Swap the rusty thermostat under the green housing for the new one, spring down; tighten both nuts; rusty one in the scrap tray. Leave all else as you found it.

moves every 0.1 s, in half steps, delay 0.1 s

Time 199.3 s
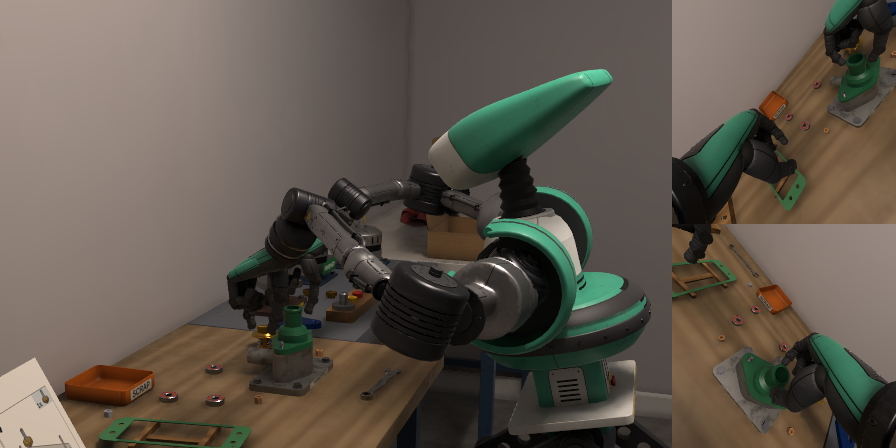C510 R481612663500600500400500496024t515520624i515573625m507543573r490540565l479539559e549568739 L472604608500600500579500439015t515474625i515432626m506457574r490460566l478461560e525573517

hold
hold
Rt500503500i500497500
Rt500509500i500491500
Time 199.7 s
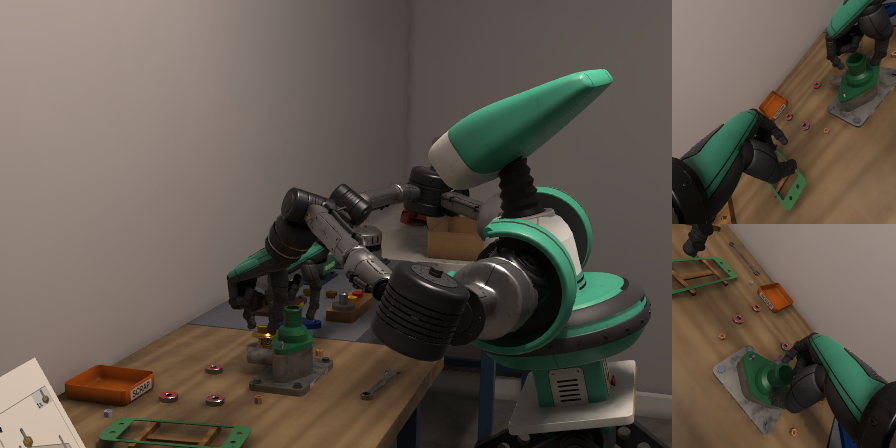C510 R481613663500600500400500496029t515516624i515577626m507543574r490540566l478539560e549568739 L472604608500600500579500439015t515474625i515432626m506457574r490460566l478461560e525573517

Rt500513500i500488500
Rt500508500i500492500
Rt500504499i500494499m500500499r500500499l501500499
Rt501510497i502488496m500500497r500500497l501500497
Rt502518495i503481494
Rt501518495m500500497r500500497l501500497
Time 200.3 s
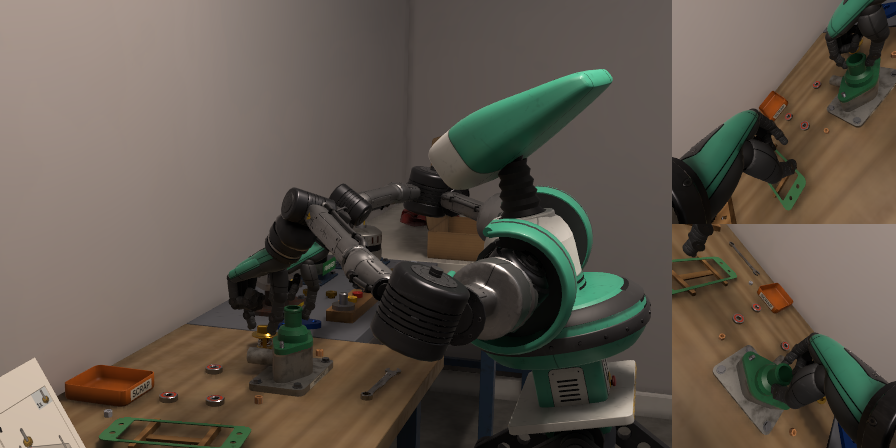C510 R481613663500600500400500496015t515526624i515567625m507543572r490540564l479539558e549568739 L472604608500600500579500439015t515474625i515432626m506457574r490460566l478461560e525573517

Rt501520494i502481494m500500497r500500497l501500497
R500494498m500500497r500500497
R500490500m500500497r500500497l500500498
R500484500m500500497r500500497l500500498
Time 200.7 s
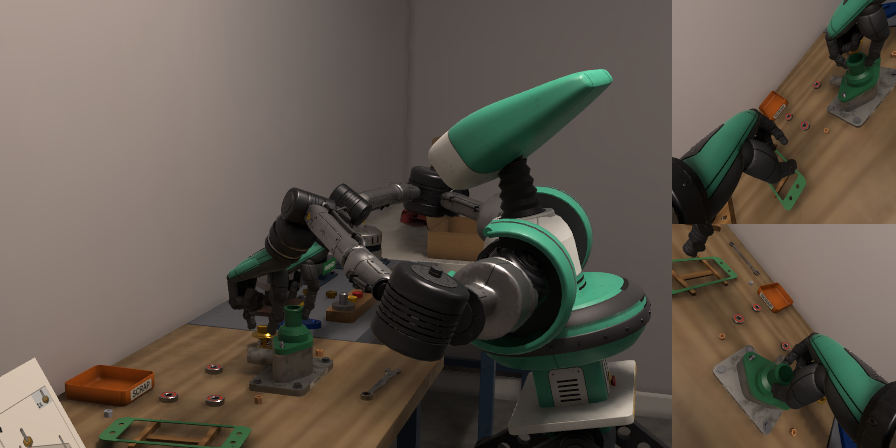C510 R481613663500600500400500496014t515526624i515567625m507543569r490540561l479539555e549568739 L472604608500600500579500439015t515474625i515432626m506457574r490460566l478461560e525573517

R502482500
R502480500m500500497r500501498l500501498
R500476500
R500472500
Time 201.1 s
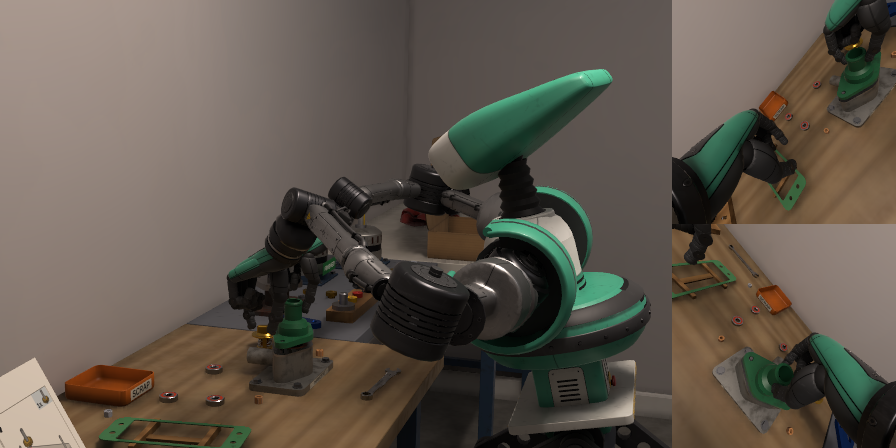C510 R481610663500600500400500496014t515527624i515567625m507543566r491540558l479540553e550567739 L472604608500600500579500439015t515474625i515432626m506457574r490460566l478461560e525573517

R500476498m500501498r499501499l500501499
R500484500
Re504490501
Rm500501499r500501499l500501499
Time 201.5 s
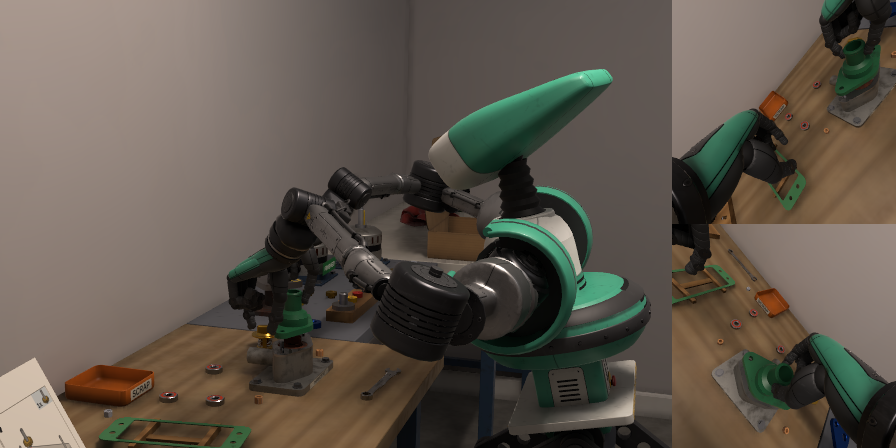C510 R481606663500600500400500496014t515527624i515567625m507544563r490541557l478541551e550566739 L472604608500600500579500439015t515474625i515432626m506457574r490460566l478461560e525573517

hold
R502496500
R503480505
R507466514500498502500
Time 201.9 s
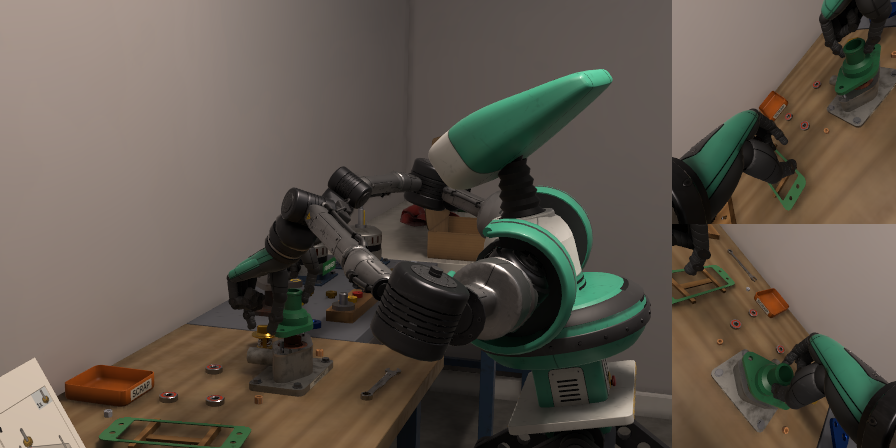C510 R481605664500600500400500496015t515527624i515567625m507545562r490542556l478542551e550564739 L472604608500600500579500439015t515474625i515432626m506457574r490460566l478461560e525573517

R521470542500494502500
R534482570500492500500
R542492588500490500500
R545496595500488500500
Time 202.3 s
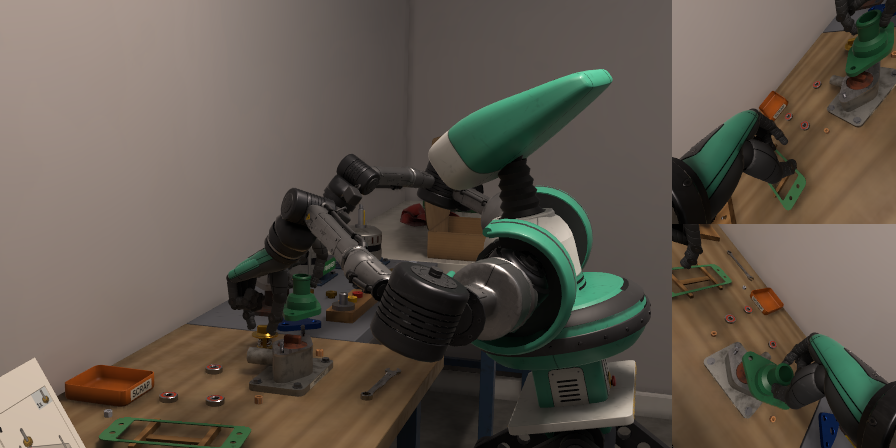C510 R486600674500600500400500492015t515527624i515567625m507545562r490542556l478542551e558565745 L472604608500600500579500439015t515474625i515432626m506457574r490460566l478461560e526573517

R546498598500488500500
R546498598500488500500
R546496598500488500500
R546498600500488498500
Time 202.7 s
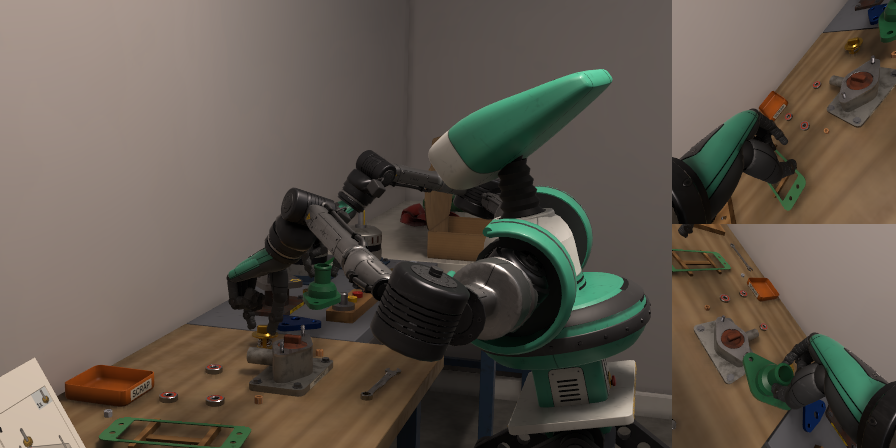C510 R495600695499600500401499483015t515527624i515567625m507545562r490542556l478542551e579571755 L472604608500600500579500439015t515474625i515432626m506457574r490460566l478461560e526573517

R546498600500490498500
R543498593500490500500
R531496569500492500500
R520496544500494500500
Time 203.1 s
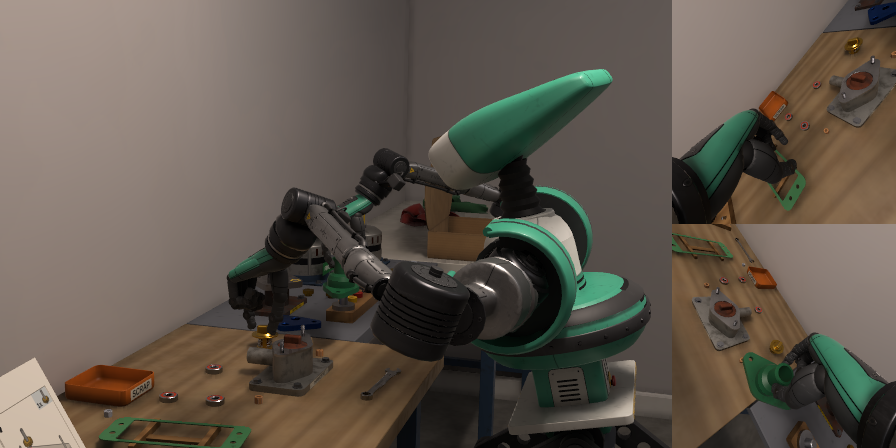C510 R504600716499600500403499476015t515527624i515567625m507545562r490542556l478542551e599577758 L472604609500600500579500439015t515474625i515432626m506457574r490460566l478461560e526573517

R513498530
R511498523500498498500
R510498519502498499500e508510500
R505498512e504510499 Le498498500
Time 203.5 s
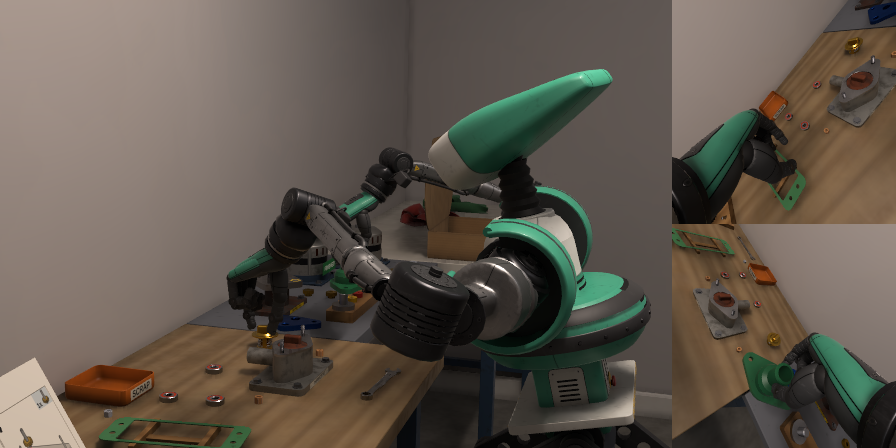C510 R507600722500600500404500473015t515527624i515567625m507545562r490542556l478542551e606578758 L472604608500600500579500439015t515474625i515432626m506457574r490460566l478461560e526573517

Re500506498
R500496500
hold
hold
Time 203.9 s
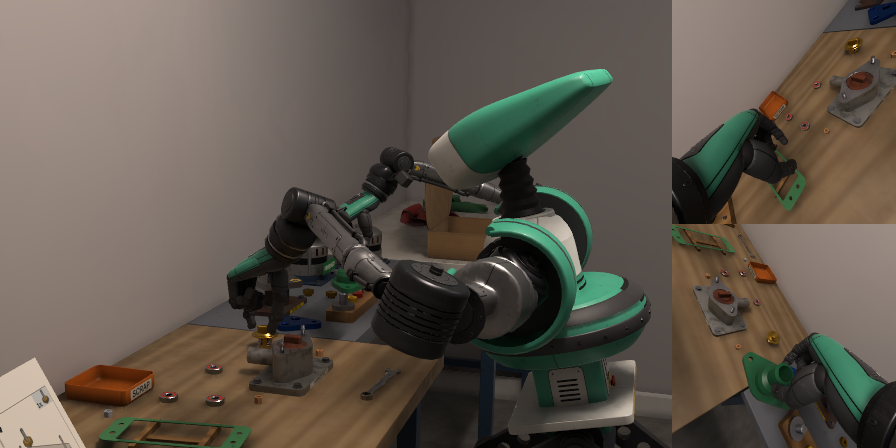C510 R507600723500600500404500473015t515527624i515567625m507545562r490542556l478542551e606579758 L472604608500600500579500439015t515474625i515432626m506457574r490460566l478461560e526572517

hold
hold
R507498512500506500500 L506500518500496500500
R516498527500512500500 L509502541500492500500t500506500i499494500
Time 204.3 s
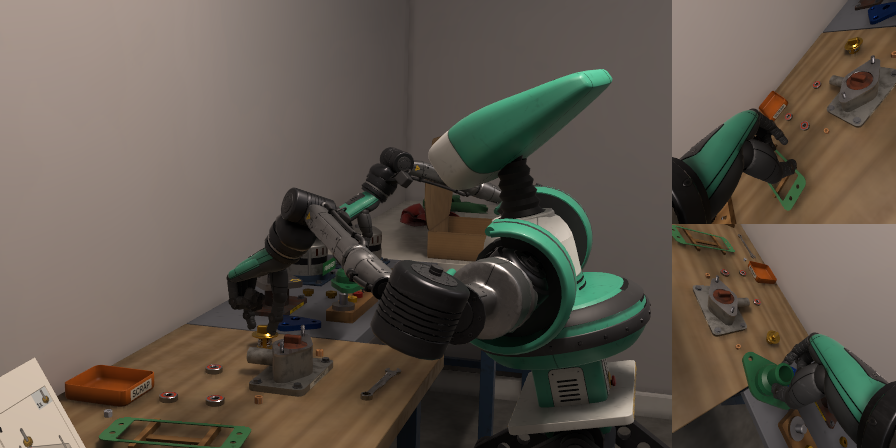C510 R507600723500600500404500473015t515527624i515567625m507545562r490542556l478542551e606579758 L472604609500600500579500439015t515474625i515432626m506457574r490460566l478461560e526573517

R526500547500520500500 L514504569500488500500t500510500i499491500
R532500561500526500500 L518506589500484500500i500492500
R537502569500530500500 L521508602500482500500
R539502569500530500500 L522508604502482500500
